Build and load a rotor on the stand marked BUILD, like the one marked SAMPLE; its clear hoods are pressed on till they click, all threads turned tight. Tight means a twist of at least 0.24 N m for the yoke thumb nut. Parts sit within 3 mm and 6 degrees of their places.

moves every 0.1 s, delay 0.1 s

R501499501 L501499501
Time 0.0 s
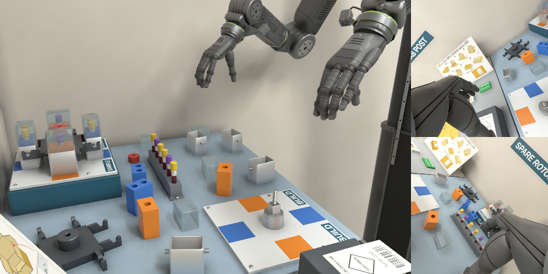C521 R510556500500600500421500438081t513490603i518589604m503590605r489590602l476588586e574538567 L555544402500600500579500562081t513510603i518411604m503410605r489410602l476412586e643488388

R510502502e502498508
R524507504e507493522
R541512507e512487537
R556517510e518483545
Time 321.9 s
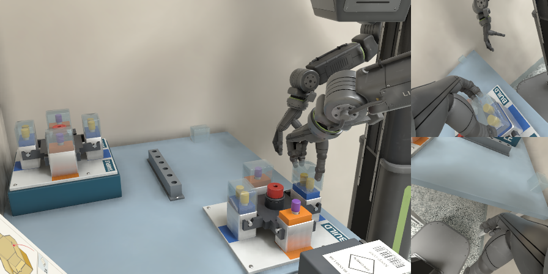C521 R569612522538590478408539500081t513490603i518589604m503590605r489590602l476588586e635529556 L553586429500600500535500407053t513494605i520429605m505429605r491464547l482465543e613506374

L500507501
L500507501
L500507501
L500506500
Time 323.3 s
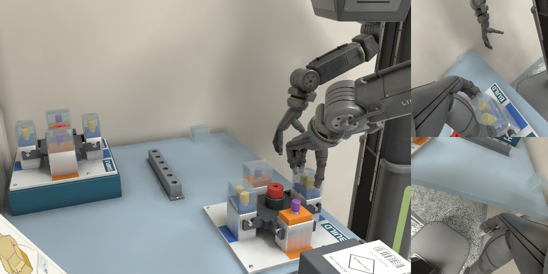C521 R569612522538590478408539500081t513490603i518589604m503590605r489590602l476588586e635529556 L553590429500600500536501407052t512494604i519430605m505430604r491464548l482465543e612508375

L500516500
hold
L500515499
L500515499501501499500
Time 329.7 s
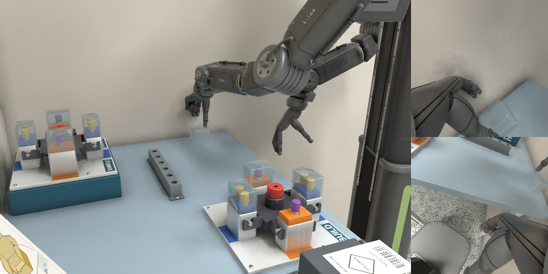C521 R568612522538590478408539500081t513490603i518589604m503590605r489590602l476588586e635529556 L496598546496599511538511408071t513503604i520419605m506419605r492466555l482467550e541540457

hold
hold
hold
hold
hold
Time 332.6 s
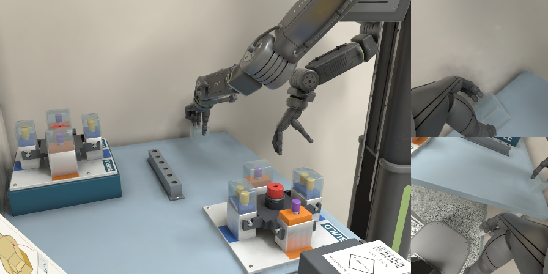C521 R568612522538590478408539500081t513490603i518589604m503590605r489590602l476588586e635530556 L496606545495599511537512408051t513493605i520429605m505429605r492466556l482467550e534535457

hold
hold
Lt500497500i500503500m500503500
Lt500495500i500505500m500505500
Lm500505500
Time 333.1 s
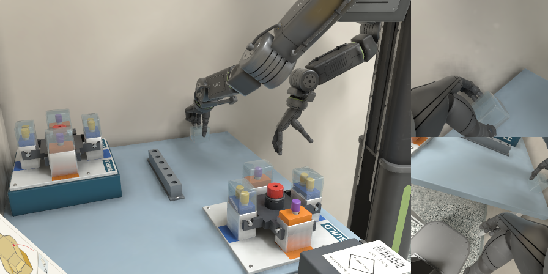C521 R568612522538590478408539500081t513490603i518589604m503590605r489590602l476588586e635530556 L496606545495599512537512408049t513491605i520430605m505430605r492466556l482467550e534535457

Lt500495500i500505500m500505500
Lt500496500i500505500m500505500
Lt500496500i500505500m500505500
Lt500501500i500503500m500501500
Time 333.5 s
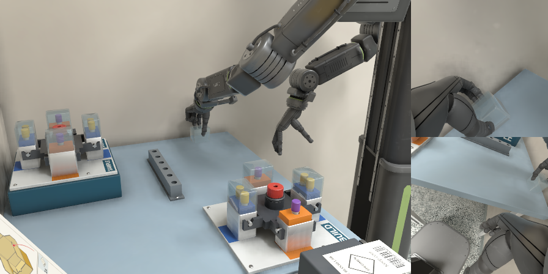C521 R568612522538590478408539500081t513490603i518589604m503590605r489590602l476588586e635530556 L496606545495599512537512408038t513487605i520436606m505436605r492466556l482467550e534535457

Lt500492499i499503499m500503499r500500499l500500499
Lt501482497i499507499m500506498r500500497l500500498
Lt502475494i499510498m499510497l501500498
L501498499t502478494l501500498
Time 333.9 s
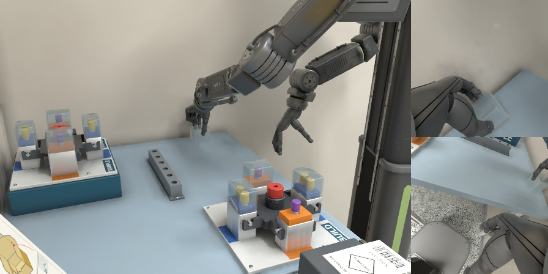C521 R568612522538590478408539500081t513490603i518589604m503590605r489590602l476588586e635530556 L496606545495599511537512408035t513485605i520437605m505437605r492466553l482467549e534535457

L502488495t502477494i499513497m500512497r500500498l501499498
L503476489r500500498e489498474
L508467476r500500498l500500498e487499456
L512464463
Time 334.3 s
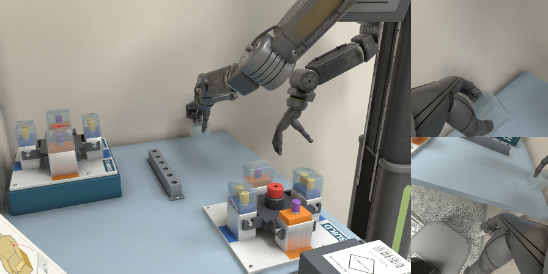C521 R568612522538590477408539500081t513490603i518589604m503590605r489590602l476588586e635530556 L497600543495599511537512408035t513485604i520438605m506437605r492466551l482466546e531535450

L516464452r500500498l500500498
L518465447500501500500
L519467445e507499437
L519468445r500499498l500499498
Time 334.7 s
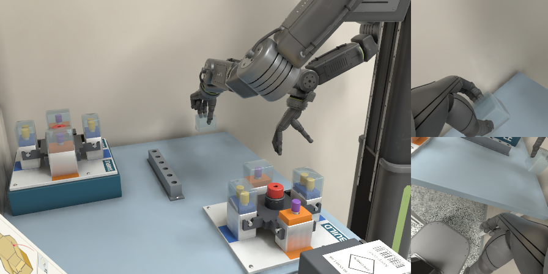C521 R568612522538590478408539500081t513490603i518589604m503590605r489590602l476588586e635529556 L502589526495599512537513408035t513485604i520438605m506437605r492466549l482466545e531536429

L518469446
L517471449
L515475456
L512480466r499499499
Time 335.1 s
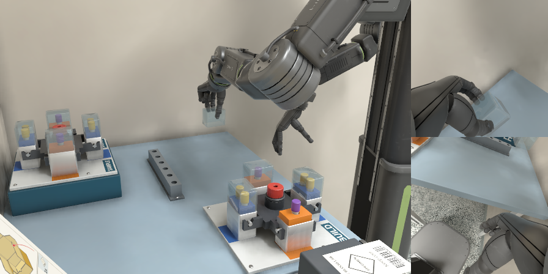C521 R568612522538590478408539500081t513490603i518589604m503590605r489590602l476588586e635529556 L507579510495599512537513408035t513485604i520438605m506437605r492466548l482465543e535533410

L509486477
L506491485
hold
hold
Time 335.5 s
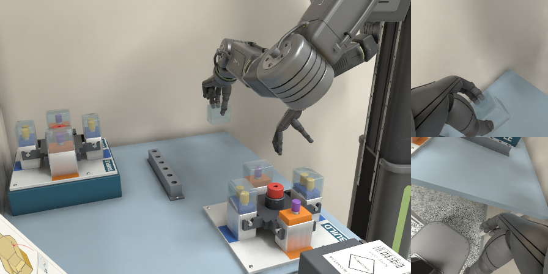C521 R568612522538590478408539500081t513490603i518589604m503590605r489590602l476588586e635529556 L510575503495599512537513408035t513485604i520438605m506437605r491465547l482465543e536531404

hold
hold
Le506506502
Le521519506
Le535530512
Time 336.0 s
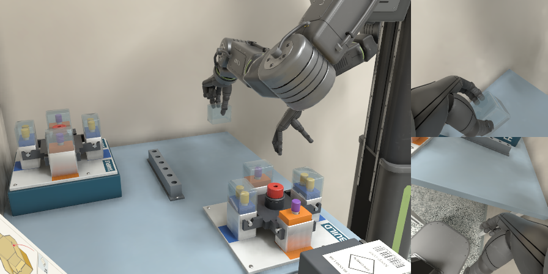C521 R568612522538590478408539500081t513490603i518589604m503590605r489590602l476588586e635529556 L510575503495599512537512408035t513485604i520438605m506437605r491465547l482465543e538533404

Le545536519
Le550537525
Le552535532
Le553532538
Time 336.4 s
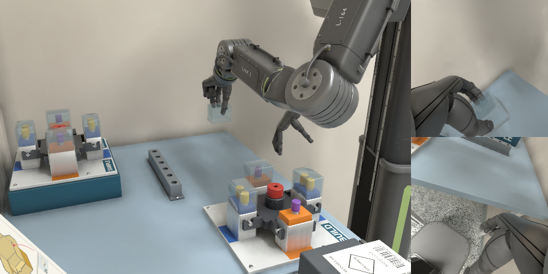C521 R568612522538590478408539500081t513490603i518589604m503590605r489590602l476588586e635529556 L510575503496599512536513408035t513485604i520438605m506437605r491465547l482465543e554544411

Le553528545
Le545520542
hold
hold
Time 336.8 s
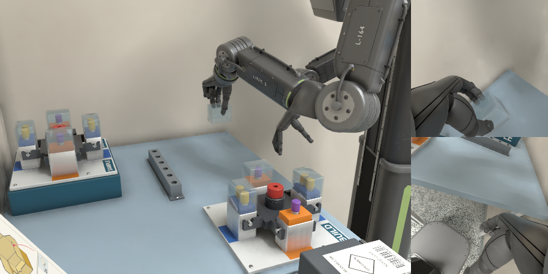C521 R568612522538590478408539500081t513490603i518589604m503590605r489590602l476588586e635529556 L510575503496599512537513408035t513485604i520438605m506437605r491465547l482465543e568552424

hold
hold
hold
hold
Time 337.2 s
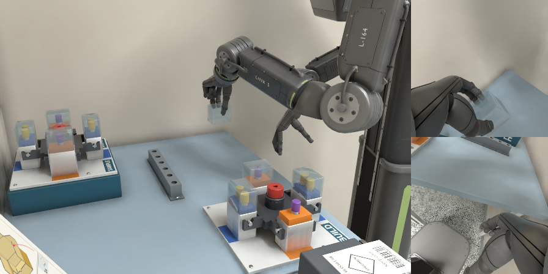C521 R568612522538590478408539500081t513490603i518589604m503590605r489590602l476588586e635529556 L510575503495599512537512408035t513485604i520438605m506437605r491465547l482465543e569552425

L505499486
L510499471
L515499454e522493461
L519499443e528488451
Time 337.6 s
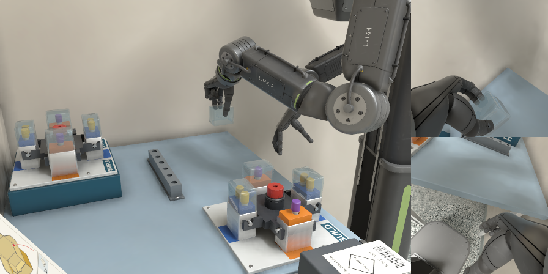C521 R568612522538590478408539500081t513490603i518589604m503590605r489590602l476588586e635529556 L512575496495599512537513408035t513485604i520438605m506437605r491465547l482465543e573551418

L521499436e531482444
L522499434e532475441
L523499433e532468440
L523499434e532460440
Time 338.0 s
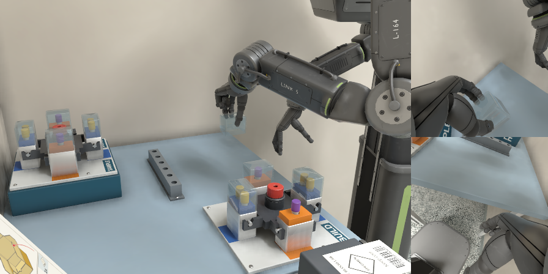C521 R568612522538590478408539500081t513490603i518589604m503590605r489590602l476588586e635530556 L519575474495599512537513408035t513485604i520438605m506437605r491465547l482465543e584544399

L522499434e530453441
L522499433e528445444
L522499433e526439448
L522499433e523433453
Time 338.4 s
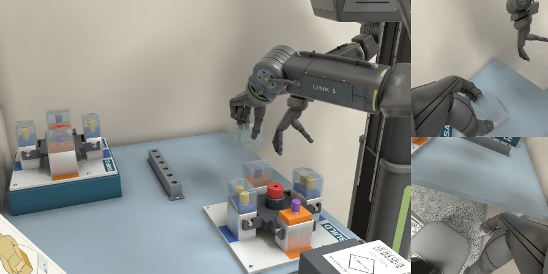C521 R568612522538590478408539500081t513490603i518589604m503590605r489590602l476588586e635529556 L527575452495599512537513408035t513485604i520438605m506437605r491465547l482465543e594527380

L522499434e519431460
L521499435e521436470
L520499435e528451485
L520500435t503477494i499512498m499512496r500499500e542477505
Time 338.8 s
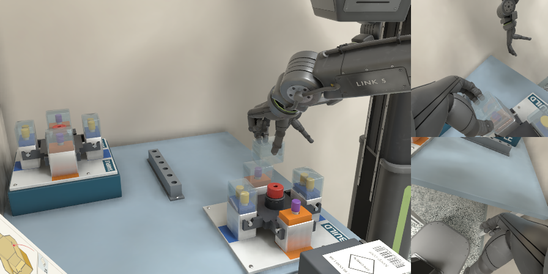C521 R568612522538590478408539500081t513490603i518589604m503590605r489590602l476588586e635529556 L534574430495599512537513408035t513485604i520438605m506437605r491465547l482465543e602506369

L521502435e550501522
L521505437e547518532
L518512450e533525531
L513519466e518527526
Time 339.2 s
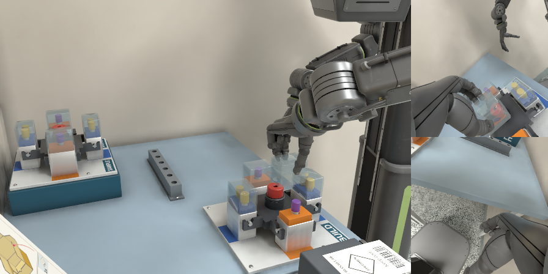C521 R569612522538590478408539500081t513490603i518589604m503590605r489590602l476588586e635529556 L540576409495599512537513408035t514485605i520438605m506438605r491464547l482465543e616508377

L507523483e506523517
L503524493
L500520499
L500515500
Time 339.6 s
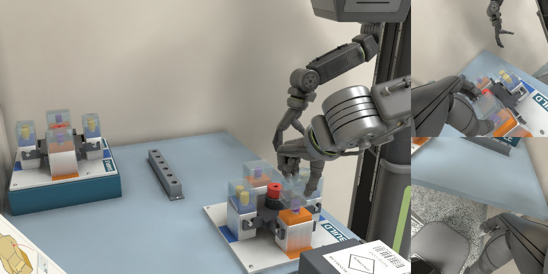C521 R568612522538590478408539500081t513490603i518589604m503590605r489590602l476588586e635530556 L542583405495599512537513408035t514485605i520438605m506438605r491464547l482465543e618515382

L500509501
hold
hold
hold
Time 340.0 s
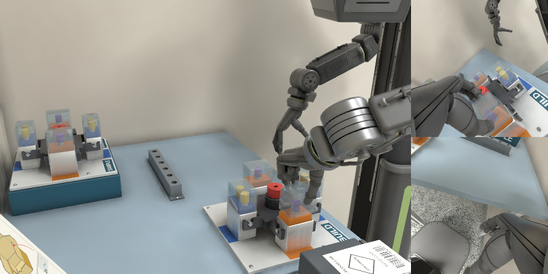C521 R569612522538590478408539500081t513490603i518589604m503590605r489590602l476588586e635530556 L542585405495599512537513408035t514485605i520438605m506438605r491464547l482465543e617516382

hold
hold
hold
L498499502t501477494
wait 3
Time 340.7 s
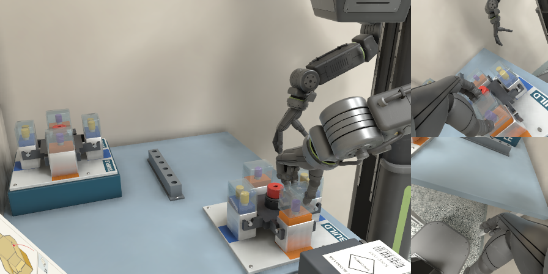C521 R569612522538590478408539500081t513490603i518589604m503590605r489590602l476588586e635530556 L542585405495599512537513408035t513485605i520438605m506438605r491464547l482465543e617516382

hold
L499500502499501499500
L499501502499502499500
L498501502499503499500
L498501501
L498501501
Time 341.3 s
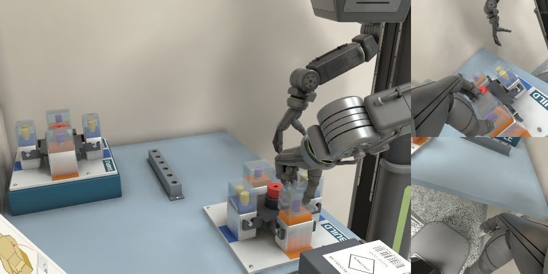C521 R569612522538590478408539500081t513490603i518589604m503590605r489590602l476588586e635530556 L542586405496599511535511407035t513485605i520438605m506438605r491464547l482465543e616516381

L499502501
L500504501
L500505501
L500507501
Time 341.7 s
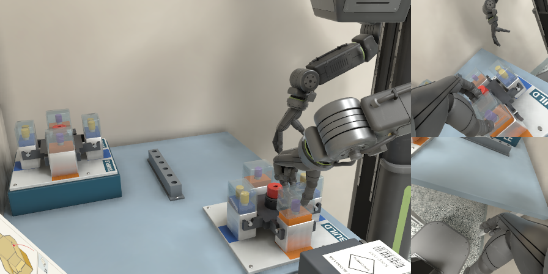C521 R569612522538590478408539500081t513490603i518589604m503590605r489590602l476588586e635530556 L542587405496599511534511407035t513485605i520438605m506438605r491464547l482465543e615517381

L500507500t500477494
L500509500
L500509500
L500509500
